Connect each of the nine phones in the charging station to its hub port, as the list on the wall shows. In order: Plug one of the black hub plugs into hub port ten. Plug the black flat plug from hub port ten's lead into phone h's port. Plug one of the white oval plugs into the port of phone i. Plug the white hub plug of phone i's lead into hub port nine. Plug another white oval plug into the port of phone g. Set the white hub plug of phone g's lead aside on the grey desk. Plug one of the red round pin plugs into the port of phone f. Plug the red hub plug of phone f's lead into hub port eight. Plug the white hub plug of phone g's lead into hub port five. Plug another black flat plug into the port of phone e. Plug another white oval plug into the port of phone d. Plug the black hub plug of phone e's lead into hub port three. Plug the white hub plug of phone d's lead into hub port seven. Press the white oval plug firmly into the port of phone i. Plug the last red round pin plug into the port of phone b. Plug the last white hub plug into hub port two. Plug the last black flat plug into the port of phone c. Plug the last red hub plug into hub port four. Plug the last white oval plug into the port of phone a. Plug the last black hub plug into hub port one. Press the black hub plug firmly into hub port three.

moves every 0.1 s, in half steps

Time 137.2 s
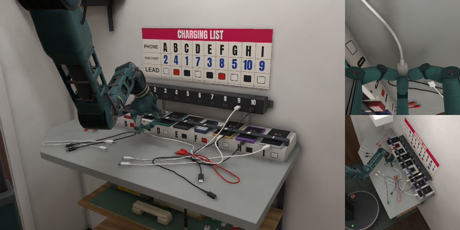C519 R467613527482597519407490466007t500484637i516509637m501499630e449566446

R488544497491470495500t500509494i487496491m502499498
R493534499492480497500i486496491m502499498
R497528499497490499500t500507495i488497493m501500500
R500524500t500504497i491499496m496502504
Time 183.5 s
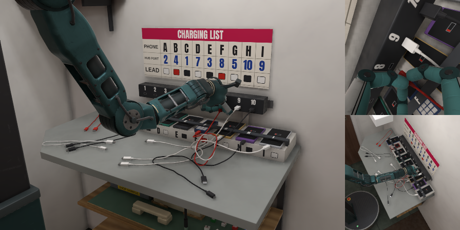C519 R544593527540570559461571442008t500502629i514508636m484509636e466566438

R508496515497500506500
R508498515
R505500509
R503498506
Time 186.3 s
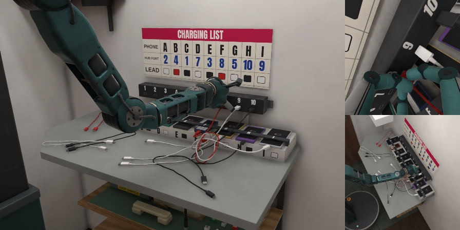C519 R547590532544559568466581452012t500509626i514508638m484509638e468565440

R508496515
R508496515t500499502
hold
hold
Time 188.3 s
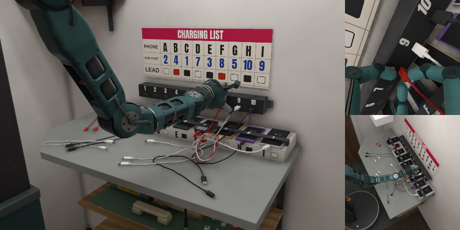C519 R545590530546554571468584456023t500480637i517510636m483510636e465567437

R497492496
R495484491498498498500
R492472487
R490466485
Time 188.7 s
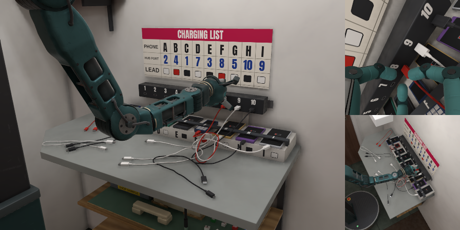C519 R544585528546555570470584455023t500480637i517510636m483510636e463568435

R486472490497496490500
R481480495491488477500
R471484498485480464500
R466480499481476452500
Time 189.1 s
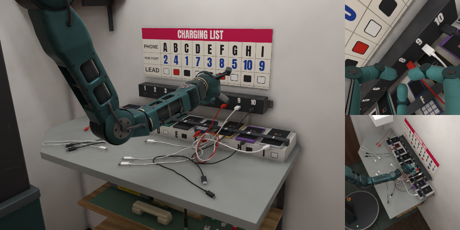C519 R539581527549551571492583446023t500480637i517510636m483510636e461569432

R461478497480472444500
R459480495480470440500
R459484495481472438500
R459486497483472438500
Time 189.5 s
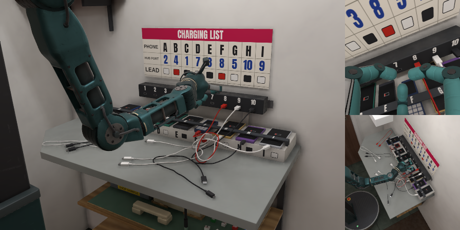C519 R530576526554538575540567437023t500480637i517510636m483510636e457571429

R461492497485472437500
R463494497487472437500
R463498497489472437500
R463500497489472437500
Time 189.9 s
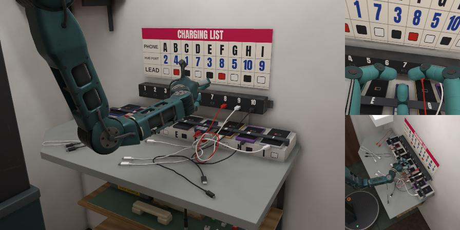C519 R522575525552519583577533445023t500480637i517510636m483510636e454572426

R463504497489472437500
R466506499491472437500
R466508499491472437500
R467510498494472438500
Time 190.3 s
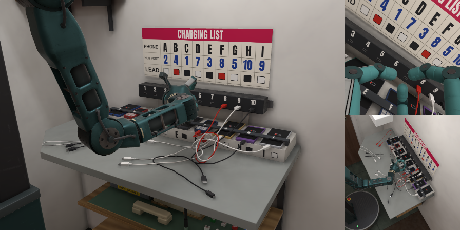C519 R513576525539503592592488462023t500480637i517510636m483510636e455572425

R467512498494470438500
R467514498493468436500
R467516498495468436500
R468518500496468438500
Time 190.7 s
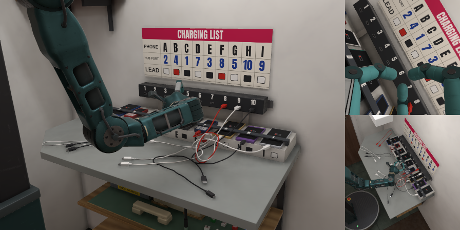C519 R505579525515494599582444484023t500480637i517510636m483510636e457571426

R470518500496468440500
R472520500496466440500
R472520500496466440500
R472520500496464440500
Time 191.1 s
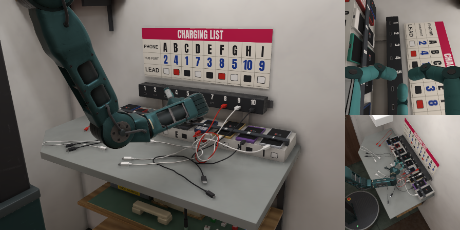C519 R498583525486496599550414503023t500480637i517510636m483510636e461570429

R472520500496462440500
R474520500498462440500
R474520502498462442500
R474520502496462442500
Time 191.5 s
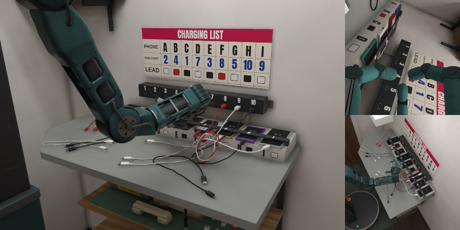C519 R492588524460510591505401513023t500480637i517510636m483510636e464568433

R474520502496460442500
R476520501498460442500
R476520501498458444500
R476520503496458444500
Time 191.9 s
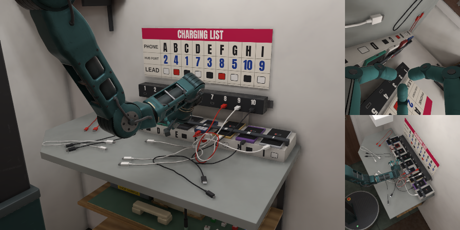C519 R486593524442533575459409509023t500480637i517510636m483510636e465567437

R476520503496458444500
R476520503498458444500
R476520503499458446500
R476520503497458448500
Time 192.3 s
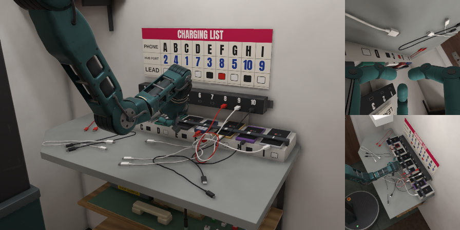C519 R481599524441559555426434491023t500480637i517510636m483510636e462566441

R482516504496466456500
R488510504498474468500
R488510502498478474500
R488510502498478474500
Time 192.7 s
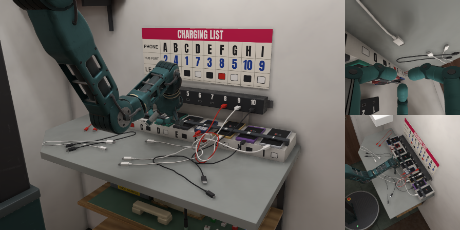C519 R478602524448574542415453476023t500480637i517510636m483510636e459567443

R486510504500474468500
R486510504499472466500
R488510504498476470500
R492508503497482478500
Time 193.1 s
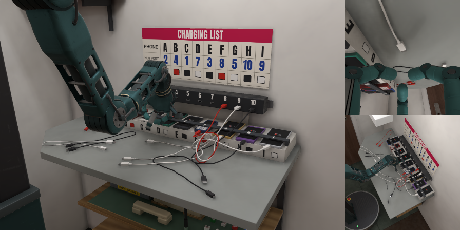C519 R476604525458585533412471461023t500480637i517510636m483510636e455567443

hold
R500502500500498498500
hold
hold
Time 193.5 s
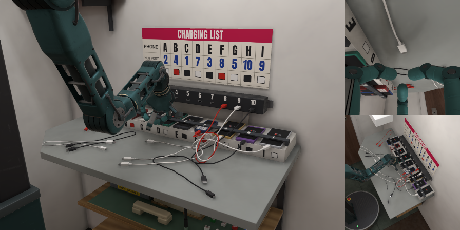C519 R476605525461587530413475458023t500480637i517510636m483510636e454567443

R494516503t500497500i503502500m497502500
R491534507
R491550511t500497500
R495556511
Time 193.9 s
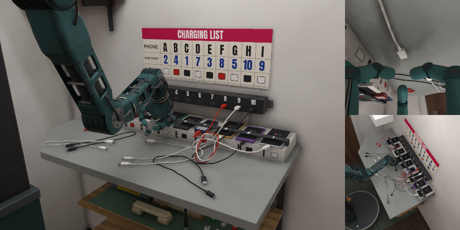C519 R474613527460587530413475458029t500477637i520511636m480511636e453568443

R497552506
R498542502502502500500
R498532500
R498522500
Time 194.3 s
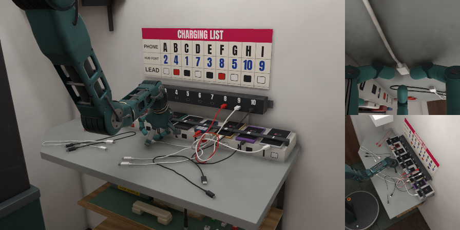C519 R474621527460586531413475458030t500477637i520511636m480512636e453568443

R497512494
R497504490
R496500486
R494500487
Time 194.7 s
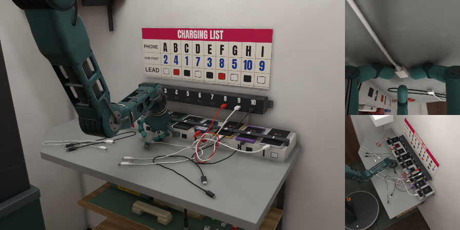C519 R473622525461587531412475458029t500477636i520511636m480512636e452569441

R494500487
R494500489
hold
R500500502
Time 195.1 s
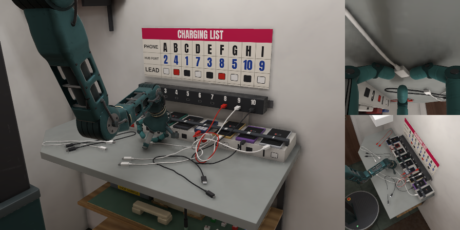C519 R472622524461587531412475458029t500477636i520511636m480512636e451570439

hold
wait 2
Rt500501500i499499500m501499500
Rt500503499i498499499m502499499
Rt500505498i495497497m505497497
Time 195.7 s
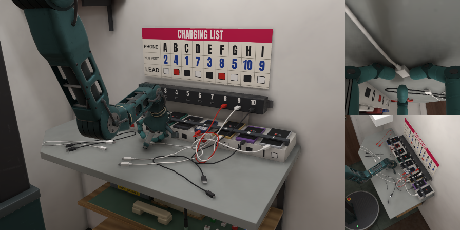C519 R472622524461587531412475458028t500478636i519511636m481511636e451569439

R500498500t500501500i499500500m501500500
R500496500500498500500t500499501m500500501
R502498500500490500500i502501502
R504500497500480500500
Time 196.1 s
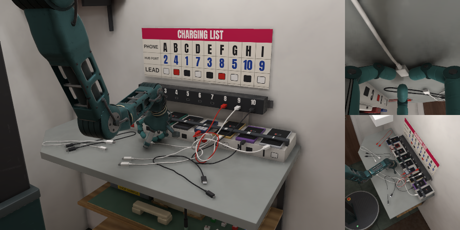C519 R472622524459587529415475454025t500479636i518510636m482510636e451569439

R504502497500476500500
R504502499500474500500
R502500500500474500500
R502502498500476500500
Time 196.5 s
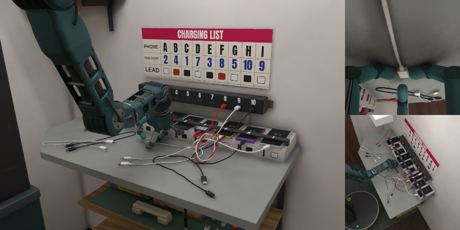C519 R473622523454587520425475438026t500479637i518511636m482510636e454568442

R504502497500476500500
R504502497500476500500
R501502496500476500500
R502504498500476500500
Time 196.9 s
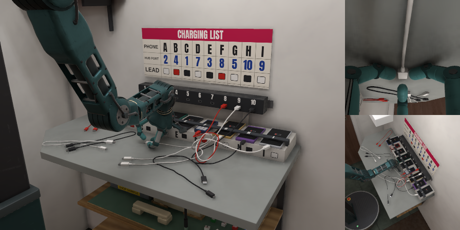C519 R473623522452587513436475427026t500479636i518511636m482510636e457566445

hold
R502506500500496500500t500503500i498499500m502499500
Rt500505500i496498500m504498500
hold
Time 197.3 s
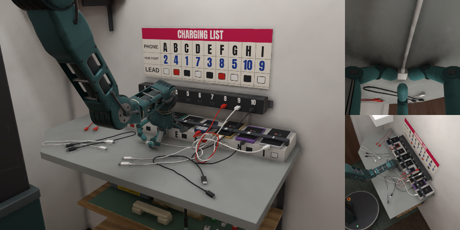C519 R473623522451587509441475423020t500482636i516509636m484509636e458565446

Rt500504500i496498500m504498500
Rt500499500i501500500m504498500
Rm504498500
Rm504498500
